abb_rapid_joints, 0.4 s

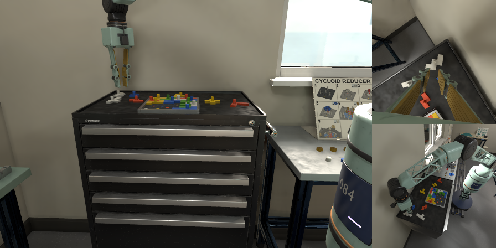R joints 42 63 49 0 67 -1, 819 -704 71, 1 -1 -100, -66 -75 0, 30. Torso joints 217. Base. Camera 454 425 232, 5 -95 -31, -100 -5 0
MoveAbsJ [41.7,62.7,49.3,-0.2,67.0,-0.6], vmax, fine, tool0;
g_MoveTo 29.6;
Set_torso [217.4];
Set_base [0.0,0.0,0.0];

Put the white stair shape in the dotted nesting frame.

MoveAbsJ [41.8,66.2,42.4,0.7,68.3,-10.1], vmax, fine, tool0;
Set_base [0.0,-0.1,0.0];
